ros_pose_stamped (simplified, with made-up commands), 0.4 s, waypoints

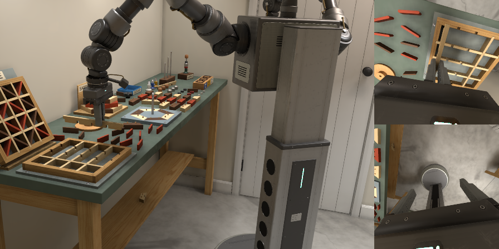R 367 -120 303, 0 0 -100, 0 -100 0, 110. L -54 735 117, 5 -4 -100, -81 58 -6, 7. Base. Camera -1283 880 505, 89 -33 -30, -33 -94 5
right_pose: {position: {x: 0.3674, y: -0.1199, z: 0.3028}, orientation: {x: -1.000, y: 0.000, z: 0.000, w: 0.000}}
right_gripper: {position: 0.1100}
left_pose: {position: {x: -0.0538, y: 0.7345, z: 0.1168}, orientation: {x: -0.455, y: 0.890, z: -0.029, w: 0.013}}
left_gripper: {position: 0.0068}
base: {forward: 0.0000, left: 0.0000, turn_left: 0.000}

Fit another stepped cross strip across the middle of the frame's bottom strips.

right_pose: {position: {x: 0.3674, y: -0.1202, z: 0.3027}, orientation: {x: -1.000, y: 0.000, z: 0.000, w: 0.000}}
left_pose: {position: {x: -0.1164, y: 0.7728, z: 0.0794}, orientation: {x: -0.455, y: 0.889, z: -0.044, w: 0.023}}
left_gripper: {position: 0.0000}
